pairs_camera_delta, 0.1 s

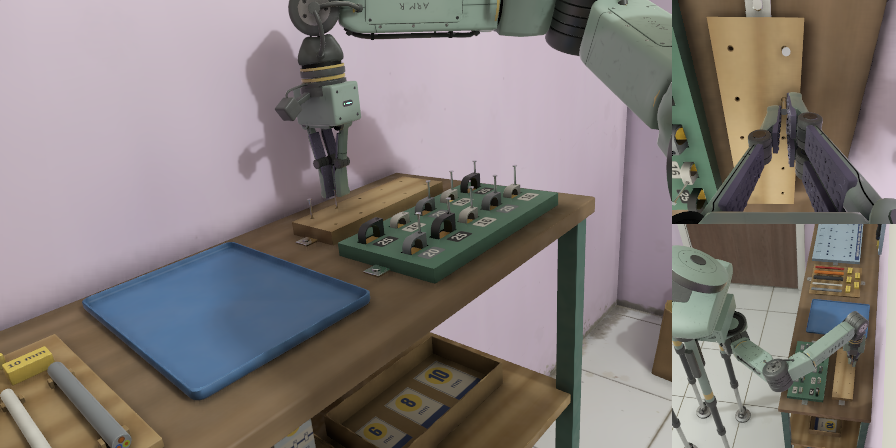R 3 -60 806, 13 93 33, -69 -16 71, 5. Base. Camera 268, -13 -93 -33

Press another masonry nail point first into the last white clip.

position x=+0 y=+0 z=+0 grip=-5 | base forward=+0 left=+0 turn_left=+0.0
